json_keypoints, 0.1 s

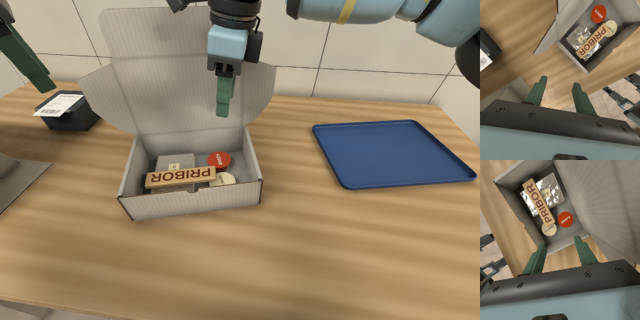R 577 -51 1002, 4 13 -99, 96 -28 0, 54. L 588 219 1063, 7 -12 -99, -87 -49 -1, 50. Base. Head -10 45. Camera 227 -15 1201, 70 -12 -71, -17 -98 0
{"right": {"points": [571.9, -65.6, 1121.2, 541.2, -40.2, 1002.1, 612.4, -60.9, 1002.4]}, "left": {"points": [579.2, 233.3, 1181.9, 557.4, 202.3, 1062.8, 618.4, 236.4, 1063.2]}, "base": [0.0, 0.0, 0.000], "head": [-0.176, 0.785]}

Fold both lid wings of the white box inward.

{"right": {"points": [577.3, -105.7, 1150.3, 549.1, -78.2, 1031.1, 617.8, -106.3, 1031.4]}, "left": {"points": [619.9, 219.3, 1185.0, 591.5, 195.6, 1065.7, 658.9, 213.9, 1066.4]}, "base": [0.0, 0.2, 0.000]}
